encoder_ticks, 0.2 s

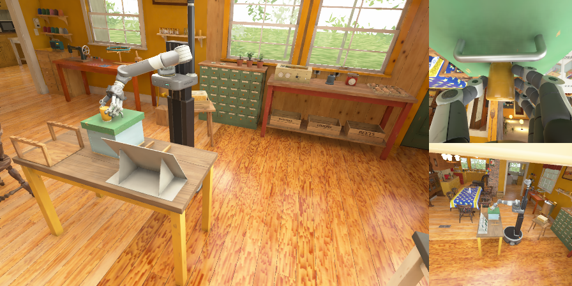R joints -66 73 -79 126 -35 -67 26, 671 43 283, 67 5 -74, -7 100 0, 52, tips 0 -37 176, 30 30 177, 0 38 178, -30 33 178. Torso joints 864. Base. Camera 1463 1311 844, -75 -44 -49, -53 85 4
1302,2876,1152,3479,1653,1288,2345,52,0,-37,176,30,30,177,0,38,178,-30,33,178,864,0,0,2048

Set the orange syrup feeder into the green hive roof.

1304,2878,1156,3478,1656,1289,2343,53,0,-39,176,30,32,177,0,39,178,-30,34,178,864,0,0,2048
